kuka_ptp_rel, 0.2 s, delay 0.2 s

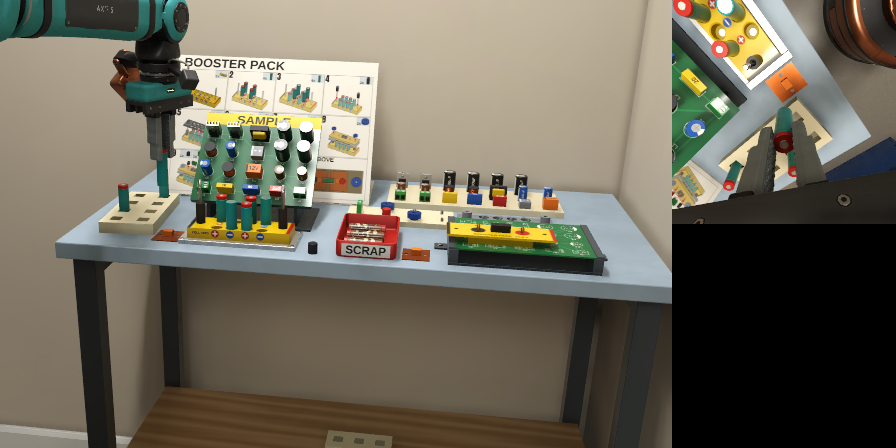R joints 12 -7 103 0 84 -76, 572 -108 997, 0 1 -100, -90 43 0, 17. Camera -696 -525 1312, 94 9 -32, 10 -99 3

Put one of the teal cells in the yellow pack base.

PTP_REL {A1 3.66, A2 0.43, A3 -1.06, A4 -0.01, A5 0.70, A6 -7.81}
GRIP(0.0)
